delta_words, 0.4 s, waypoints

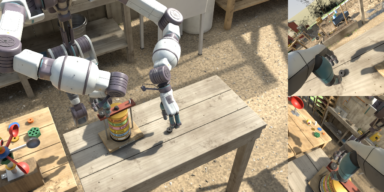R -248 1058 968, 0 100 2, -74 -1 67, 47, tips 22 24 153, 34 91 155, 9 92 154. L 69 1230 1032, 0 100 -1, -50 1 86, 50, tips 22 -23 153, 33 -94 155, 9 -93 154. Base. Camera 2088, -4 71 70, 100 5 0

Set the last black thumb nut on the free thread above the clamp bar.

R left 2 near 3 tipnear 1 ccw 1 close 1t499501500m500500500 L left 1 up 1 tipaway 0 close 1t500500500i500500500m500500500 B500500500
